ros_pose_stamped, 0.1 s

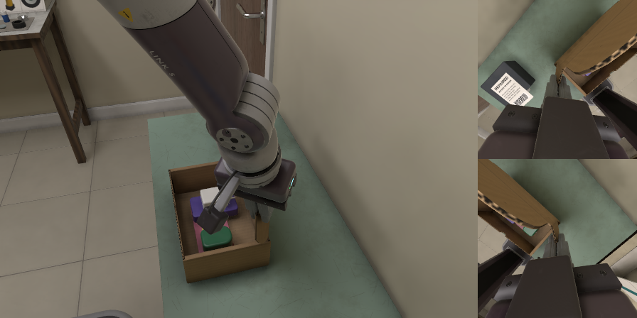R 541 -133 183, 19 24 -95, 80 -61 1, 7. L 539 139 183, 18 -24 -96, -80 -59 0, 7. Base. Camera 425 -486 596, 17 75 -64, 97 -23 -1
right_pose: {position: {x: 0.5407, y: -0.1329, z: 0.1833}, orientation: {x: -0.885, y: -0.439, z: -0.137, w: 0.065}}
right_gripper: {position: 0.0066}
left_pose: {position: {x: 0.5389, y: 0.1394, z: 0.1827}, orientation: {x: 0.883, y: -0.446, z: 0.134, w: 0.066}}
left_gripper: {position: 0.0066}
base: {forward: 0.0000, left: 0.0000, turn_left: 0.000}

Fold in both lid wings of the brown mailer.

right_pose: {position: {x: 0.5354, y: -0.1282, z: 0.1834}, orientation: {x: -0.920, y: -0.363, z: -0.141, w: 0.054}}
right_gripper: {position: 0.0000}
left_pose: {position: {x: 0.5338, y: 0.1349, z: 0.1828}, orientation: {x: 0.916, y: -0.373, z: 0.139, w: 0.055}}
left_gripper: {position: 0.0000}
base: {forward: 0.0001, left: 0.0000, turn_left: 0.000}
